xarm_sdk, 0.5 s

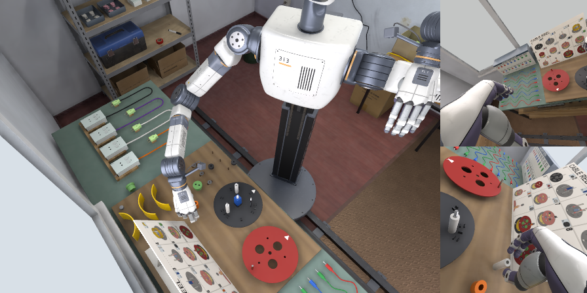R 578 -213 91, 0 0 -100, 69 72 0, 28, tips 15 26 124, 24 68 126, 6 69 125, -9 40 66, -22 39 59. L 250 300 569, 0 0 -100, -100 0 0, 96, tips 15 12 123, 21 -106 124, 4 -106 125, -13 -107 122, -28 -104 102. Base. Camera 908 164 1177, -49 -32 -81, -46 89 -7
right.set_servo_cartesian([578.1, -212.6, 91.1, -179.7, 0.0, 136.0])
right.set_gripper_position(245)
right.move_thumb(14.9, 25.6, 124.3)
right.move_index(24.2, 68.1, 125.6)
right.move_middle(6.3, 68.5, 125.5)
right.move_ring(-9.5, 39.9, 66.2)
right.move_little(-21.5, 38.8, 59.3)
left.set_servo_cartesian([249.6, 300.0, 568.6, 180.0, 0.0, -90.0])
left.set_gripper_position(850)
left.move_thumb(15.1, 12.0, 123.1)
left.move_index(21.1, -105.7, 124.2)
left.move_middle(4.0, -106.2, 125.3)
left.move_ring(-12.5, -106.9, 121.5)
left.move_little(-28.1, -104.4, 102.2)
base.move(0.0, 0.0, 0.0)

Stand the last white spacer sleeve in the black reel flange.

right.set_servo_cartesian([577.8, -211.3, 72.8, -179.7, 0.0, 136.1])
right.set_gripper_position(74)
right.move_thumb(15.0, 34.3, 124.3)
right.move_index(23.5, 56.2, 125.7)
right.move_middle(6.3, 57.3, 125.6)
right.move_ring(-9.5, 39.9, 66.3)
right.move_little(-21.4, 38.8, 59.0)
left.set_servo_cartesian([249.7, 300.2, 568.3, 180.0, 0.0, -90.0])
